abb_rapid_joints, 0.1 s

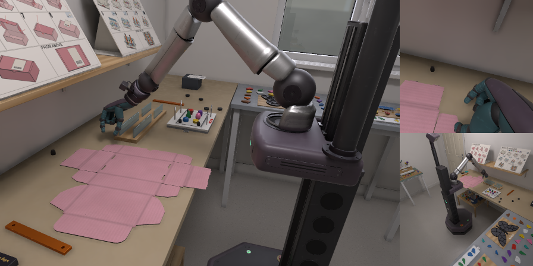R joints 10 55 -7 87 92 24 -76, 677 -55 840, 7 39 -92, 98 -20 -1, 25, tips 15 19 124, 15 74 126, 7 43 74, -10 40 66, -21 39 59. Torso joints 681. Base. Camera 174 812 1294, 16 -89 -42, -97 -21 7
MoveAbsJ [9.9,54.6,-6.7,86.9,92.0,24.3,-76.1], vmax, fine, tool0;
g_MoveTo 24.9;
Set_thumb [15.4,18.9,124.5];
Set_index [15.4,74.2,126.0];
Set_middle [6.5,43.4,74.1];
Set_ring [-9.8,40.1,66.1];
Set_little [-21.1,38.9,59.5];
Set_torso [680.8];
Set_base [0.0,0.0,0.0];

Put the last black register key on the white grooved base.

MoveAbsJ [6.3,60.3,-4.9,78.6,95.3,21.7,-69.6], vmax, fine, tool0;
g_MoveTo 25.2;
Set_thumb [15.5,18.4,124.5];
Set_index [15.3,74.0,126.0];
Set_middle [6.5,43.4,74.2];
Set_ring [-9.9,40.1,65.8];
Set_little [-21.3,39.4,59.1];
